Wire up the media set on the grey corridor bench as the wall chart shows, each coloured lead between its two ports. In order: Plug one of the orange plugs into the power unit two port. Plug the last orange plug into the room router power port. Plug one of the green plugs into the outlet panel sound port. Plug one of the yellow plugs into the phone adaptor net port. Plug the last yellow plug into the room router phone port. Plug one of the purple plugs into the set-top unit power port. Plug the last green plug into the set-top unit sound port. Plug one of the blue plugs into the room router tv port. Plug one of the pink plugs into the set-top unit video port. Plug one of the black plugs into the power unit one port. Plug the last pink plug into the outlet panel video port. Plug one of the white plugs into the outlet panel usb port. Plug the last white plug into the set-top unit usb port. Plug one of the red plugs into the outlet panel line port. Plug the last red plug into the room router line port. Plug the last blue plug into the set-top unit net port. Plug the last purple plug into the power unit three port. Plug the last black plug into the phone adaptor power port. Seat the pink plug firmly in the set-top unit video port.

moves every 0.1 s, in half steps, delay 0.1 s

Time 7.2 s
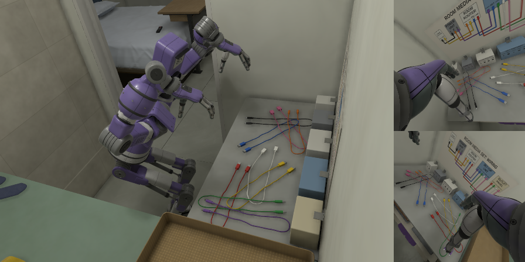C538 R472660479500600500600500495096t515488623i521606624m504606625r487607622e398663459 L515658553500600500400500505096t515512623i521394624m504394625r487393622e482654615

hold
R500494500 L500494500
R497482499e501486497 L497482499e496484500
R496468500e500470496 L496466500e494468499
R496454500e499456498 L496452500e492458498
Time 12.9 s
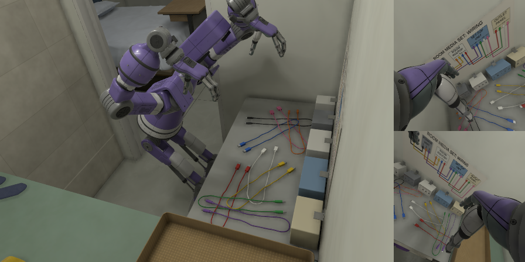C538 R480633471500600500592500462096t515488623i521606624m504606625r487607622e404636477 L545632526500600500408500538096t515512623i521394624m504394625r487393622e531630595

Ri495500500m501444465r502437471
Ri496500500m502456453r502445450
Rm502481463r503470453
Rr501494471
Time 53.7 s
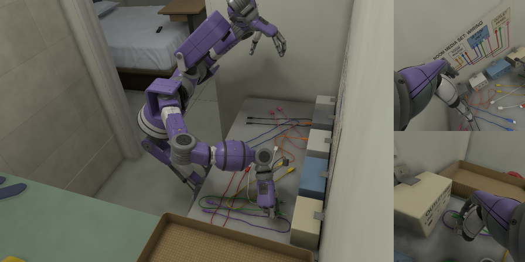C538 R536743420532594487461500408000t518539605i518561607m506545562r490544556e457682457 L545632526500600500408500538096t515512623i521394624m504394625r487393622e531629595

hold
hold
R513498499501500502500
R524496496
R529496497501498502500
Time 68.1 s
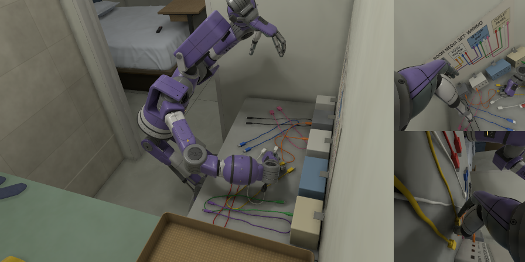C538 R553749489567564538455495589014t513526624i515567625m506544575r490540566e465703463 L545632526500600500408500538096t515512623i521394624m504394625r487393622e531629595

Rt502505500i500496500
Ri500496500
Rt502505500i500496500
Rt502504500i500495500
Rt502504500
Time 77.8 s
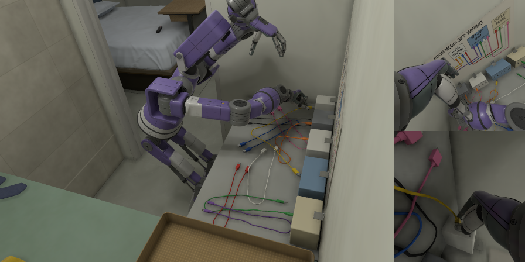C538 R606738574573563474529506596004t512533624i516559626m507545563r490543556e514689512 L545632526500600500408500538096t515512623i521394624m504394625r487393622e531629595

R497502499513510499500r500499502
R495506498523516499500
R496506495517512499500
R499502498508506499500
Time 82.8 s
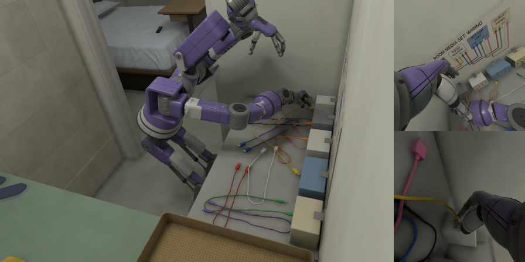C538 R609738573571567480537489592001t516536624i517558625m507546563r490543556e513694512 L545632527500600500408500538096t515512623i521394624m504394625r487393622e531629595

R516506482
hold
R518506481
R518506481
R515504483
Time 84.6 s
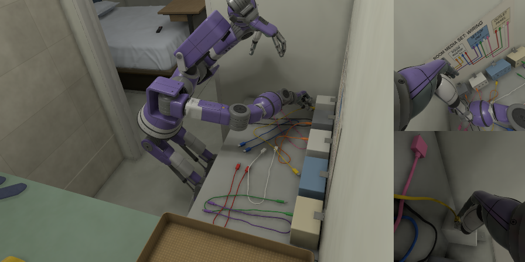C538 R610738572571567478537490592002t514535624i517560626m507546563r490543556e513695512 L545632526500600500408500538096t515512623i521394624m504394625r487393622e531629595

Rt500498500i499501500
Rt500498500i499501500
R500500500t500496500i499503500
Ri500503499
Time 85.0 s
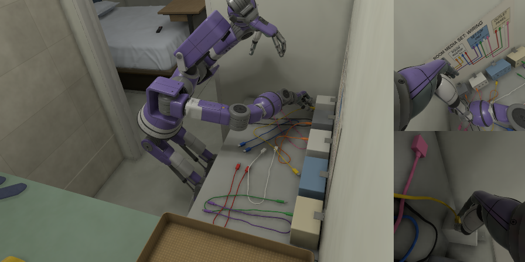C538 R610739572571567478538490592007t514533624i515563626m507546563r490543556e513695512 L545632526500600500408500538096t515512623i521394624m504394625r487393622e531629595

hold
Rt501499500i500500499m500500502r500499503
Rt501499500m500498507r500499505
Ri500499500r500499505
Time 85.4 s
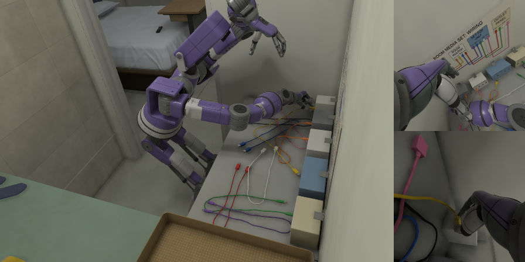C538 R610739572571567478538490592010t515530624i515565625m507545565r490542558e513695512 L545632526500600500408500538096t515512623i521394624m504394625r487393622e531629595

Rm499499504r500499506
Rt500499501m499500502r500499505
Rm499500502r500499504
R498496501m500500502
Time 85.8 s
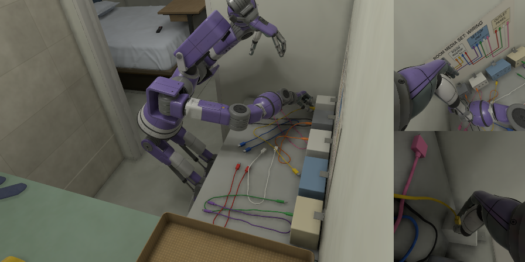C538 R610739572571567478538490592010t515529624i516564625m506543570r490541565e513695512 L545632526500600500408500538096t515512623i521394624m504394625r487393622e531629595

R490474502m500500502e498480486
R477452501500502500500m500500502
R455442497498508501500m500500502
R439448484498516501500m500500502
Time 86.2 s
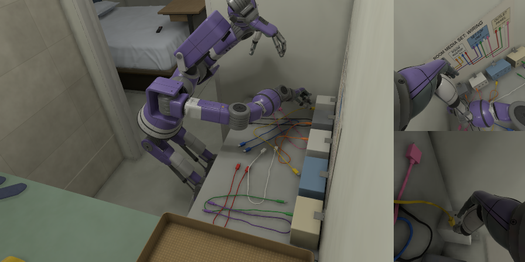C538 R605731572571567476540490591010t515529625i516564625m506543572r490541565e512691507 L545632526500600500408500538096t515512623i521394624m504394625r487393622e531629595

R439466452498520501500m500500502
R446484418498524501500t500497500i499503500
R452496396498526501500e460500426
R456500395497524499500
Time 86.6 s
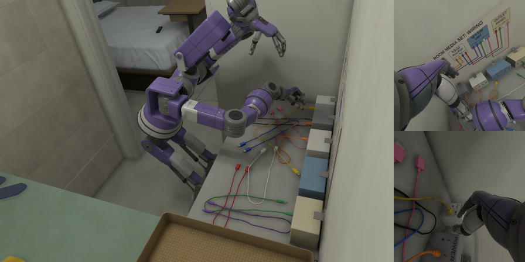C538 R593726558566566465554491584013t514527625i515566625m506543574r490541565e506691493 L545632526500600500408500538096t515512623i521394624m504394625r487393622e531629595

R458502394497524499500
R460502393498526501500i500501500
R462502394499524503500e450498443
R464502394498524501500e449494445
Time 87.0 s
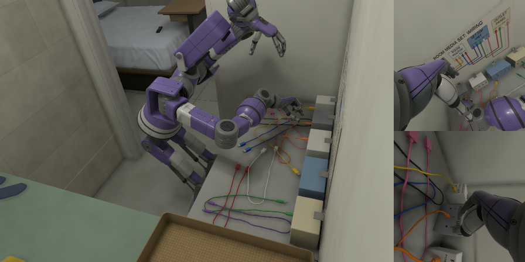C538 R585726535559566454567492574014t514526625i515567625m506543574r490541565e495692480 L545632526500600500408500538096t515512623i521394624m504394625r487393622e531629595

R464504394498524501500e446496449
R464506394496526502500e446498453
R463508392496526502500e442498455
R462512394498524501500e442500459
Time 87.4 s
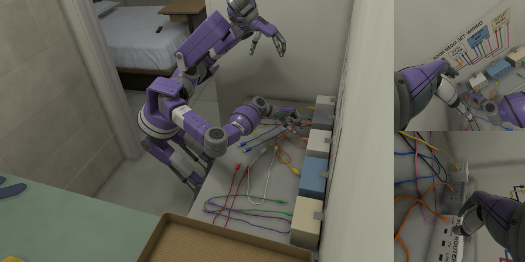C538 R577727513550565443579493561014t514526625i515568625m506543574r490541565e484691470 L545632526500600500408500538096t515512623i521394624m504394625r487393622e531629595

R464516398498524501500e441502464
R465520395498524501500e441504468
R468532403498524501500e449508476
R470546413499522503500
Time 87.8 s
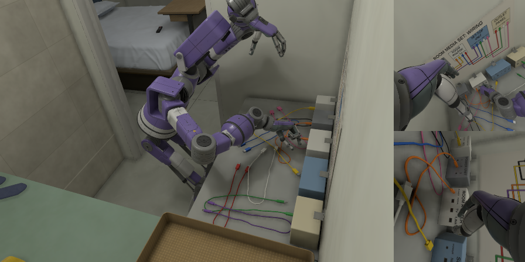C538 R569731491540565435588493547014t514526625i515568625m506543574r490541565e472692463 L545632526500600500408500538096t515512623i521394624m504394625r487393622e531629595

R476554432499520503500
R484552450498516501500
R491534473498510501500
hold
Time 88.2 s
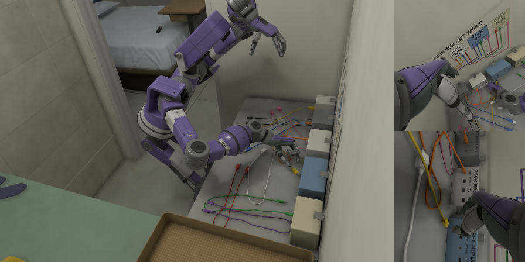C538 R565741480531565430593495537014t514526625i515568625m506543574r490541565e467696462 L545632526500600500408500538096t515512623i521394624m504394625r487393622e531629595

hold
hold
R507522495
R513542490500498500500
R510546492
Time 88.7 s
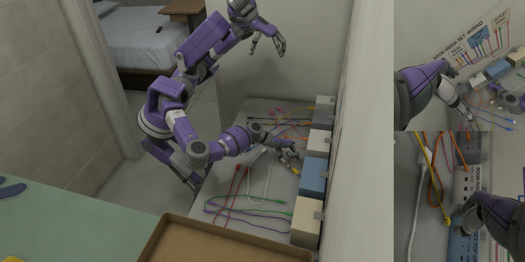C538 R566744480531565430593495537014t514526625i515568625m506543574r490541565e468698463 L545632526500600500408500538096t515512623i521394624m504394625r487393622e531629595

R503532497
R500516500
hold
Rt502500500
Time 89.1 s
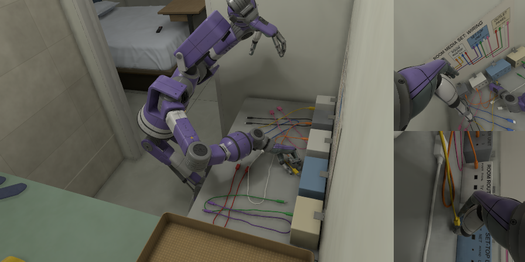C538 R567749479532564430593495538014t513526624i515568625m506543574r490541565e468700463 L545632526500600500408500538096t515512623i521394624m504394625r487393622e531629595

Rt502504500i500498500
Rt502506500i500496500
hold
Rt502506500i500496500
Rt502505500i500496500
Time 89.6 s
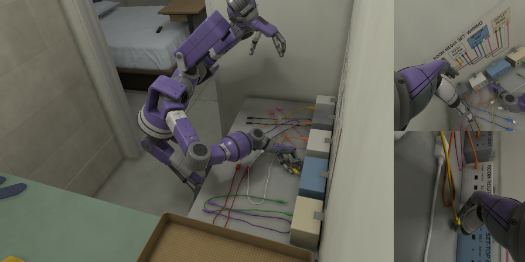C538 R567749479532565430593495538008t513531625i515564625m506543574r490541565e468700463 L545632526500600500408500538096t515512623i521394624m504394625r487393622e531629595

Rt502505500i500496500
Rt502506500i500496500
Rt502504500
Rt502506498i501496499
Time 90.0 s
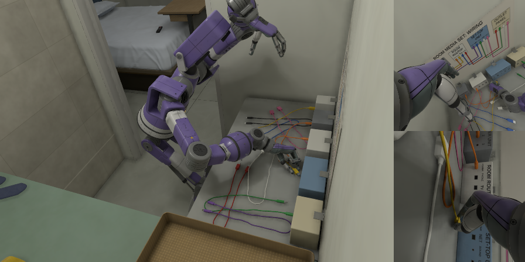C538 R567749479532565430593495538003t513534625i515561626m506543574r490541565e468700463 L545632526500600500408500538096t515512623i521394624m504394625r487393622e531629595

Rt503510497i502491497m500500497r500500498
Rt503514495i502487495r500500497
R500494500t503511496i502489496m500500497
R500482500t502510497i501491497m500500497r500500497
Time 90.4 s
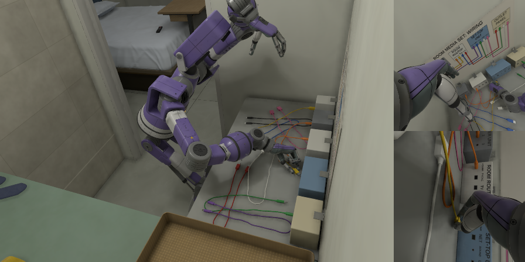C538 R567749479532565431593495538002t514535624i516560625m506543571r490541563e468700463 L545632526500600500408500538096t515512623i521394624m504394625r487393622e531629595

R502466499t502506498i501495498m500500497r500500497e502480495
R502456499t501505499i500496499m500500497e501472493
R500448500m500500497r500501497e501472493
R500448500e500476494
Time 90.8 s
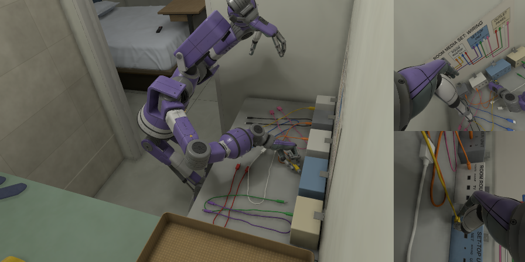C538 R567740479532565431592495538003t514535624i516561625m506544568r490541560e468695462 L545632526500600500408500538096t515512623i521394624m504394625r487393622e531629595

R499468498m500501498e498486496
Re499492498
hold
hold
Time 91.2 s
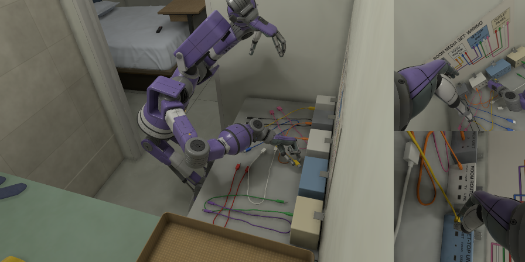C538 R567736479532565431593495538003t514535625i516561625m506545566r490542558e468694461 L545632526500600500408500538096t515512623i521394624m504394625r487393622e531629595

hold
R484490520500486500500t500507498i501493498
R467482540500472500500t500508497i501492497m500500499r500501499
R459476552500464500500t500509497i501491497m500500498r500501498
R466478558498462501500t501511497i502489497
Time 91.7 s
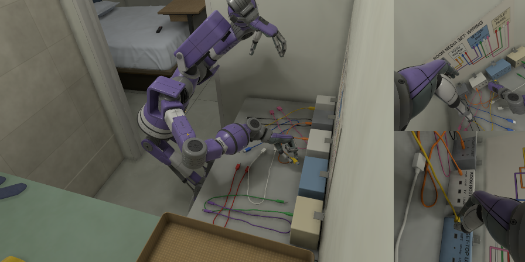C538 R563734484540564435587495549003t514535624i516560625m507545565r490542558e462692459 L545632526500600500408500538096t515512623i521394624m504394625r487393622e531629595

R481482564499462503500t502514496i502487496m500500498
R500486567499460503500t502515495i502485495
R521490565501460502500t502517494i502484494r500501499e521482504
R532494560500460500500t502515495i503486495e532484508
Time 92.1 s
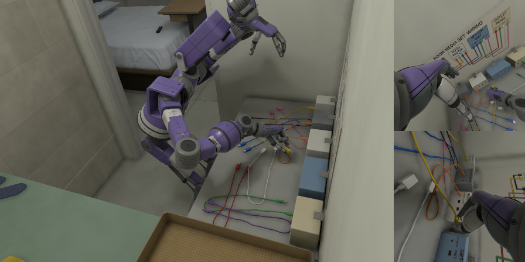C538 R561730498556564448570497571002t513535624i516560625m507545563r490543556e461689458 L545632526500600500408500538096t515512623i521394624m504394625r487393622e531629595

R540500555500462500500t502517494i503484494e540484512
R545508551500462500500t503519493i503482493
R548520536501464502500i503481493
R546534517501470502500
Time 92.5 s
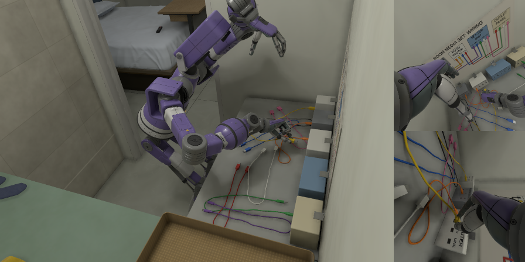C538 R570731510568564465548497588002t513536624i516560625m507545563r490544556e470685461 L545632526500600500408500538096t515512623i521394624m504394625r487393622e531629595

R539536501500482500500
R526530494
R511516495t504516495i500484494
R504506498t504510497i499490496m500501499
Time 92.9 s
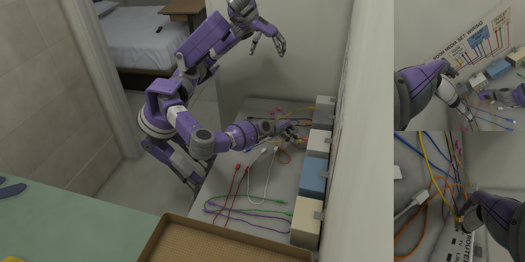C538 R577738511571565472538497592001t512536624i518559625m507545563r490544556e475685463 L546632526500600500408500538096t515512623i521394624m504394625r487393622e531629595

Rt504508498i499492497
hold
hold
hold
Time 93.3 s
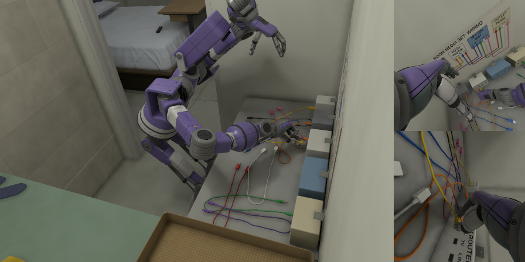C538 R577738510571565472538497592003t514535625i516560625m507546562r490544556e475685463 L545632526500600500408500538096t515512623i521394624m504394625r487393622e531629595

R507502495507504497500
R511504491514506496500
R511504491512506497500
R508500494
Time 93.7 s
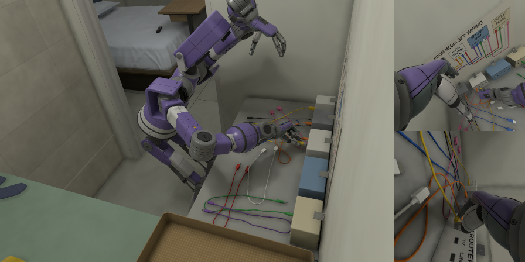C538 R579739509571565474541491591003t514535625i516560625m507546562r490544556e474688463 L545632526500600500408500538096t515512623i521394624m504394625r487393622e531629595

R507500497
R506500498
R504500498
hold
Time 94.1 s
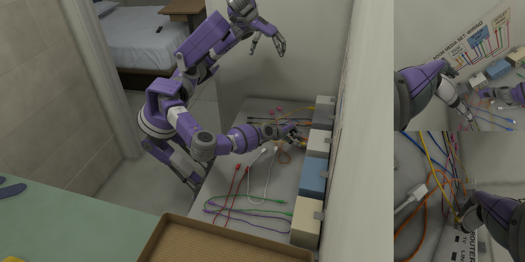C538 R580739509571565474542490590003t515535625i516560625m507546562r490544556e475687464 L545632526500600500408500538096t515512623i521394624m504394625r487393622e531629595

Rt500512496i502490496
Rt500514496i502488496
Rt500516495i502486495
Rt500517494i502484494
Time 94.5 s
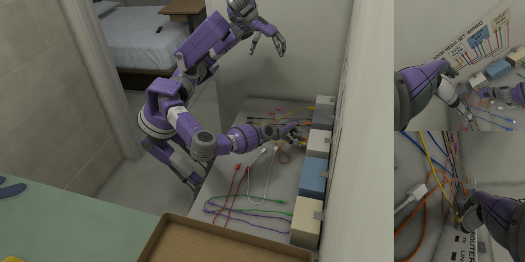C538 R580739509571565474542490590003t515535624i516560625m507546562r490544556e475687464 L545632526500600500408500538096t515512623i521394624m504394625r487393622e531629595

Rt500518493i503481493
hold
R494500502t501516494i503483494
R487500505t501515495i503484495
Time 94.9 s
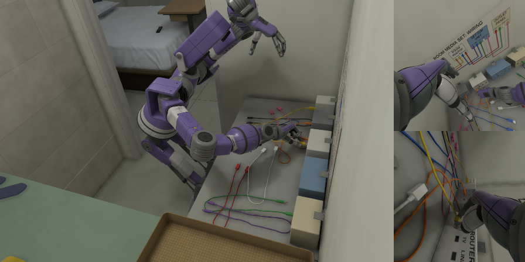C538 R580739509571565474542490590002t514536624i516560625m507546562r490544556e475688464 L545632526500600500408500538096t515512623i521394624m504394625r487393622e531629595

Rt501512496i502488496
R494502502t501507498i501492498
Rt501505499i500494498m500499501r500499501
Rm500499502
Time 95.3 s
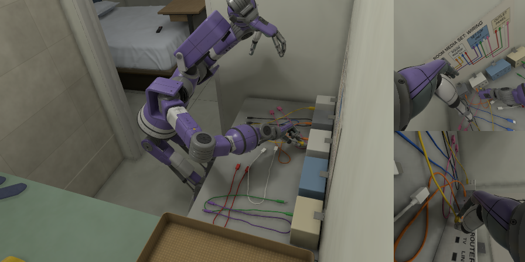C538 R578739510571565474542490590003t513535624i516560625m507546562r490544556e474689463 L545632526500600500408500538096t515512623i521394624m504394625r487393622e531629595

Rm500499503r500499502
hold
hold
R503498501503496501500
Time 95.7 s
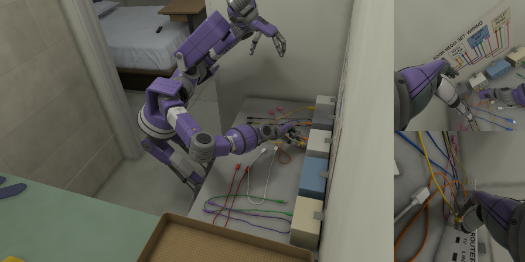C538 R578739510571565474542490590003t513534625i516560625m507544565r490542557e474689463 L545632526500600500408500538096t515512623i521394624m504394625r487393622e531629595

R506496500504494500500
R508498499
R508500499
R507500497
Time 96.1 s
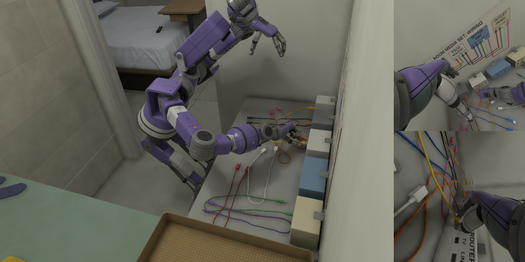C538 R579738510572566477539488591003t513534625i516560625m507544565r490542558e475686464 L545632526500600500408500538096t515512623i521394624m504394625r487393622e531629595

R506500498
R504500498
Rt501508497i501494498r500500501
Rt501510497i501492498r499500500
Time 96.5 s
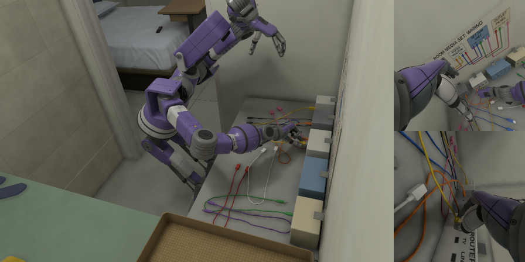C538 R580738509572566477539489591003t514534625i516560625m507544565r490542558e476685464 L545632526500600500408500538096t515512623i521394624m504394625r487393622e531629595

Rt501511497i502491498m500500499r500500499
Rt501512497i502490497
Rt501513496i502488496m500501498r500501498
hold
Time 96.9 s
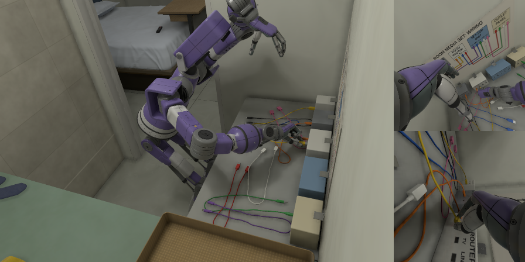C538 R580738509572566477539489591002t514535625i517560625m507544564r490542557e476685464 L545632526500600500408500538096t515512623i521394624m504394625r487393622e531629595

R504500498
R506500498
hold
R506500498
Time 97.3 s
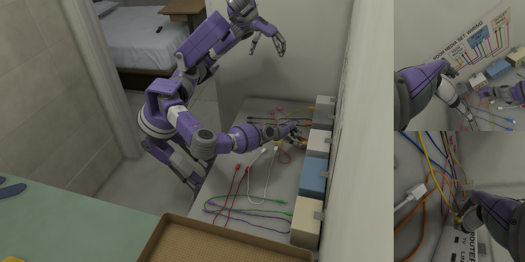C538 R580738509572566478539489591003t514535625i516559625m507545563r489543556e476685464 L545632526500600500408500538096t515512623i521394624m504394625r487393622e531629595

hold
hold
R500500500500500500500
R494500502
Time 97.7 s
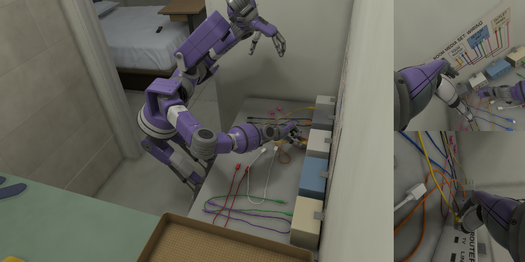C538 R580738509572566478539489591003t514534625i516559625m507545563r489543556e476685464 L545632526500600500408500538096t515512623i521394624m504394625r487393622e531629595

R491502504
R489502505t502510497i501492497
R493500503t502506498i500496498
R496500502m500499501r500499501
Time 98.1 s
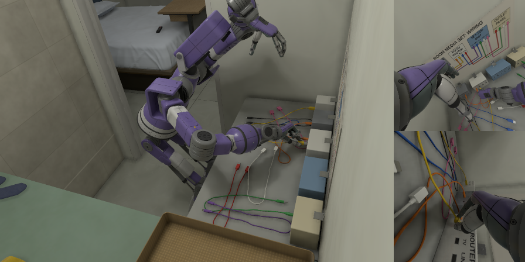C538 R578738510572566477539489591003t513535624i516560625m507545563r489543556e474686463 L545632526500600500408500538096t515512623i521394624m504394625r487393622e531629595

Ri500495499m500499502r500499502
hold
hold
hold
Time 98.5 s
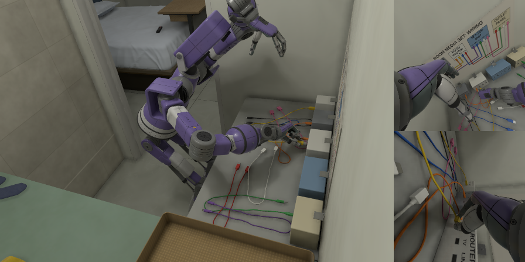C538 R578738510572566478539489591003t514535624i515561626m507544565r489542558e474686463 L545632526500600500408500538096t515512623i521394624m504394625r487393622e531629595

R503500497499500503500
R507498495
R509498496499500503500
R507500497
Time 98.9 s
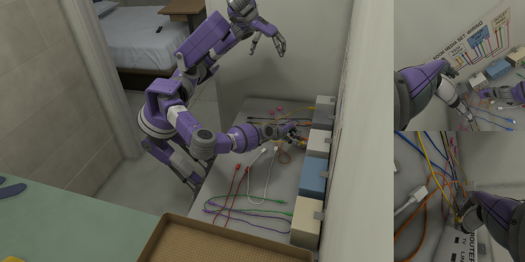C538 R579738509571567477539490591003t514535624i515561626m507544565r489542558e476684464 L545632526500600500408500538096t515512623i521394624m504394625r487393622e531629595

R507500497t500505499i501493498m500500501r500500501
R507500497
hold
hold
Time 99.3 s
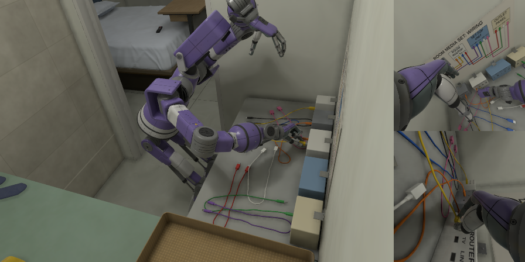C538 R580738509571567477539490591003t514534624i516560625m507544565r489542559e477683464 L545632526500600500408500538096t515512623i521394624m504394625r487393622e531629595

Rt500507498i501493498
Rt500508498i501492498r500500499
Rt500509497i501490497m500500499
Rt501510497i502489496m500501498r500500498
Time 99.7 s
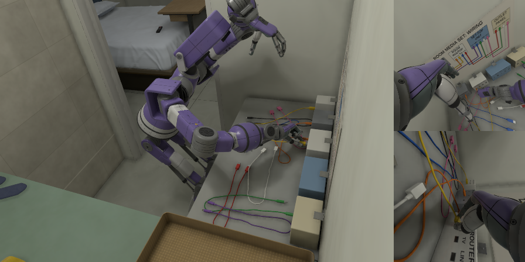C538 R580738509571567477539490591003t514535624i516560625m507544565r489542558e477683464 L545632526500600500408500538096t515512623i521394624m504394625r487393622e531629595

Rt501515495i503485494
Rt503526490i505475489m499500500
R504500498t503523491i504478491m500500499
R507500495t502518494i503484494r500501499
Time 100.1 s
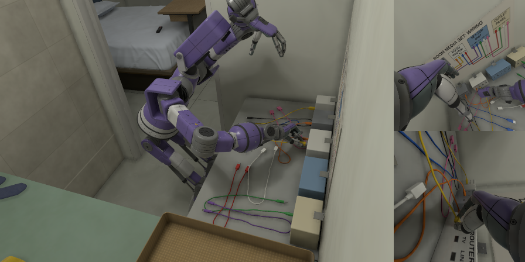C538 R581738509571567477539490591002t513535624i516559625m506545564r489542557e477683464 L545632526500600500408500538096t515512623i521394624m504394625r487393622e531629595

R508500494t503522492i504480492
R510500494t503525490i503476489
R510502494t504529488i503473487
R512502493t503532485i502470484
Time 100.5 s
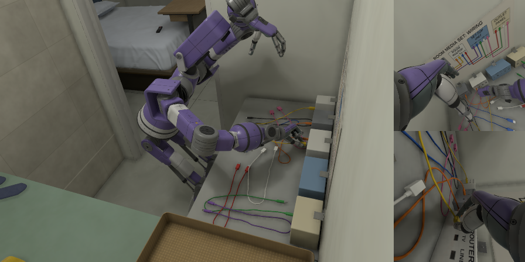C538 R582738508571567477539490591001t514536624i518559625m507545563r489543556e478681465 L545632526500600500408500538096t515512623i521394624m504394625r487393622e531629595

R512502493t505535482i504467481
R513500490t506537481i506465480
R514500488
R518500486
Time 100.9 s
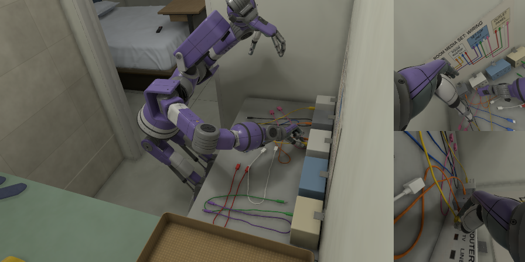C538 R582738508571567478539489592001t514536624i517559625m507545563r489543556e479679465 L545632527500600500408500538096t515512623i521394624m504394625r487393622e531629595

R518502486
R518500486
R512502488
hold
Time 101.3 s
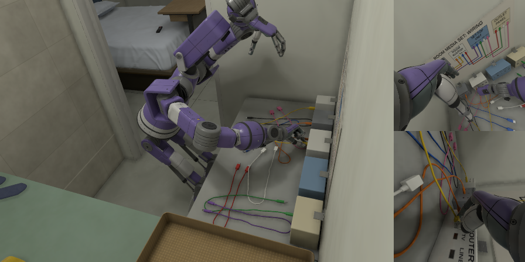C538 R583738507570567478539490592001t515536624i517559625m507545563r489543556e480678466 L545632527500600500408500538096t515512623i521394624m504394625r487393622e531629595

hold
R505502496
R499502503
R497502503
R497502503
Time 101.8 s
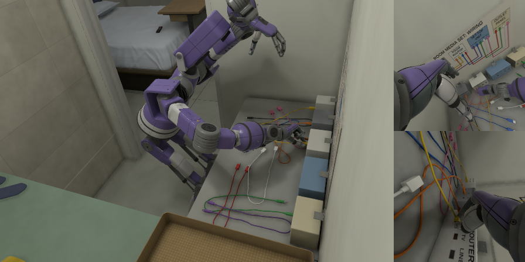C538 R583738508571567477539490591001t513536624i516559625m507545563r489543556e479681465 L545632526500600500408500538096t515512623i521394624m504394625r487393622e531629595

R498500501t506531485i505472486m500500499
R502500499t504521492i503481492
Rt502507498i501493498
Rt500499500i500501500m500500501
